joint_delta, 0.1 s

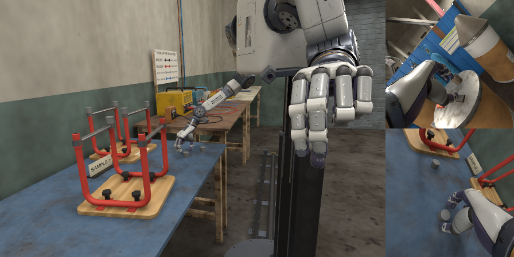R joints -33 44 -2 96 59 -25 -27, 313 -396 764, -1 0 -100, 95 32 -1, 46, tips 15 16 124, 24 77 125, 6 77 125, -10 41 66, -21 39 60. L joints -49 141 -51 136 -13 -87 -172, 287 603 1104, 28 49 -82, -61 -57 -55, 40, tips 15 -19 124, 23 -74 126, 6 -75 125, -10 -40 66, -21 -39 60. Torso joints 850. Base. Camera 462 830 1201, -15 -96 -25, -98 17 -4

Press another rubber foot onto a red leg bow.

R518495477469516519477501t500500500i500500500r500500499l500500500 L500500500500500500500501t500500500i500500500m500500500r500500500l500500500 B500500500
